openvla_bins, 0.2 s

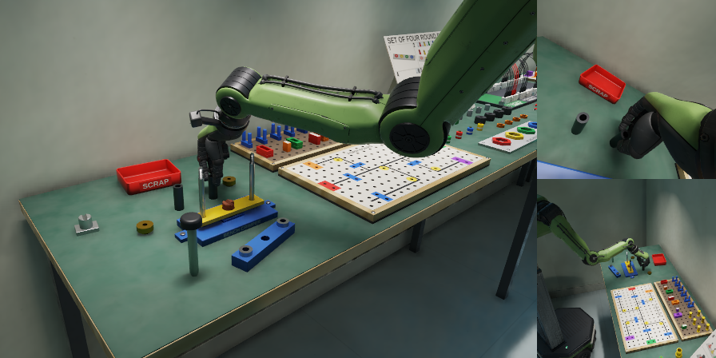R -113 -5 869, -3 91 42, -47 -38 80, 14, tips 15 31 124, 25 60 126, 6 58 125, -10 43 56. Base. Camera 1174, 2 -91 -42

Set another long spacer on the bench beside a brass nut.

128 128 128 128 128 128 62 128 123 128 128 134 128 128 135 128 128 127 130 128 128 128
